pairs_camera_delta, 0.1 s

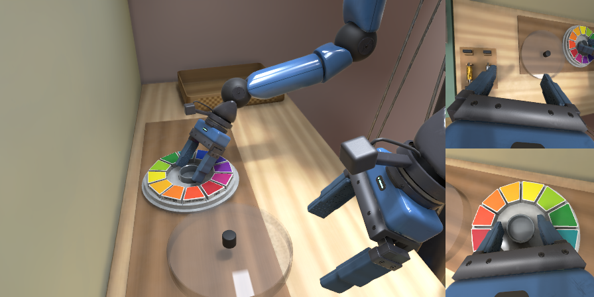R -83 53 840, -52 85 8, -57 -42 71, 72. L 130 114 410, -50 64 59, 6 -65 76, 94. Base. Camera 528, -3 -85 -52

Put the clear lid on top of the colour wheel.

R: position x=+0 y=-2 z=-1 | L: position x=+0 y=+0 z=+0 | base forward=+0 left=+0 turn_left=+0.0
